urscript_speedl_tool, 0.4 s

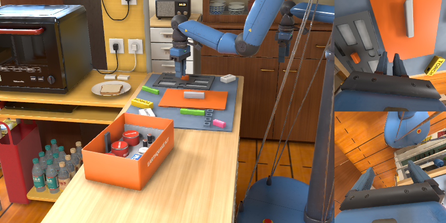R 534 587 1866, 0 100 0, -44 1 -90, 94. L 41 607 1718, 0 100 -1, -58 -1 -81, 19. Base. Camera 707, -1 42 91, 100 3 0

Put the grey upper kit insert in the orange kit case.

speedl(in_tool([0.000, 0.000, 0.000, 0.00, 0.00, 0.00]), a=5) # right
rq_move(0) # right
speedl(in_tool([-0.115, -0.247, 0.045, 0.01, 0.00, -0.72]), a=5) # left
rq_move(203) # left
set_base([0.000, 0.000, 0.000])
